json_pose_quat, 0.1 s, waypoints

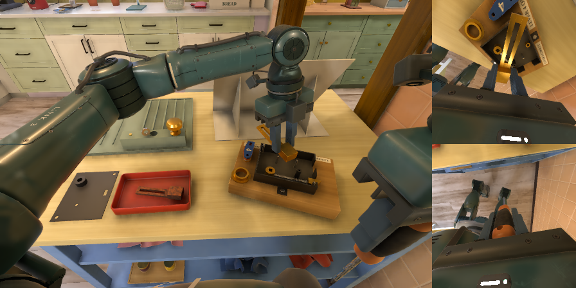R 254 -100 266, -1 0 -100, 47 -88 0, 33. L 493 1 154, -7 -19 -98, 70 -71 9, 28. Base. Head 19 42. Camera 108 28 472, 70 25 -67, 33 -94 0
{"right": {"position": [0.254, -0.100, 0.266], "rotation": [0.000, -0.970, -0.242, 0.006], "gripper": 0.033}, "left": {"position": [0.493, 0.001, 0.154], "rotation": [0.077, 0.923, 0.371, -0.071], "gripper": 0.028}, "base": [0.000, 0.000, 0.000], "head": [0.340, 0.733]}

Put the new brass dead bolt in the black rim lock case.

{"right": {"position": [0.253, -0.100, 0.266], "rotation": [0.001, -0.970, -0.242, 0.006], "gripper": 0.000}, "left": {"position": [0.520, -0.050, 0.147], "rotation": [0.093, 0.769, 0.627, -0.085], "gripper": 0.000}, "head": [0.338, 0.732]}
